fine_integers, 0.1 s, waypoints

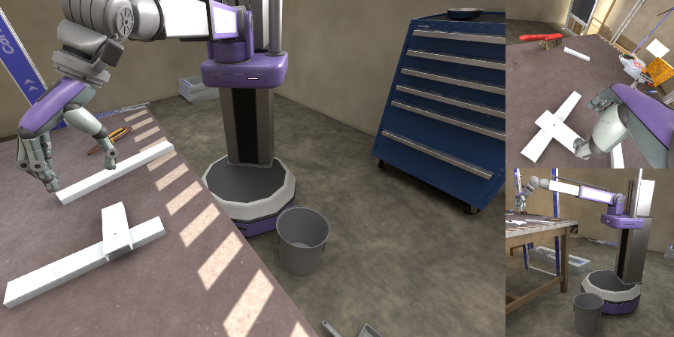R 856 0 929, 11 12 -99, 75 -66 0, 62, tips 15 9 122, 21 86 123, 4 86 123, -12 86 120, -28 87 105. Camera 1075 328 1136, -77 -20 -60, -21 98 -5
85606,1,92870,-28011,-12616,-2238,6173,1488,913,12193,2120,8598,12279,407,8573,12300,-1239,8638,11971,-2797,8736,10486

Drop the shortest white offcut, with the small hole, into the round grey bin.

85714,-66,92314,-28040,-12620,-2270,6132,1427,900,12216,2117,8615,12277,406,8587,12302,-1242,8621,11971,-2820,8716,10514
